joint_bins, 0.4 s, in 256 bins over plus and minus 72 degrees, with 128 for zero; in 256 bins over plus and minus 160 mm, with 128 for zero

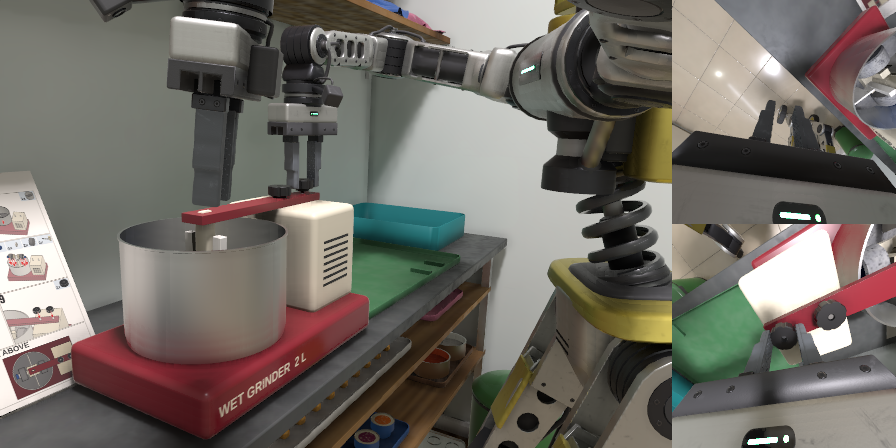R joints 103 31 -99 101 -79 86 -75, 429 -99 248, 0 0 -100, 59 81 0, 33. L joints 99 69 -86 108 -87 97 45, 421 330 291, 10 1 -100, 10 -100 0, 25. Torso joints 424. Base. Camera 269 735 348, 12 -97 -20, -99 -13 3

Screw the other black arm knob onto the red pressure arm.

130 128 125 128 129 126 210 55 128 128 128 128 128 128 128 57 128 128 128 128
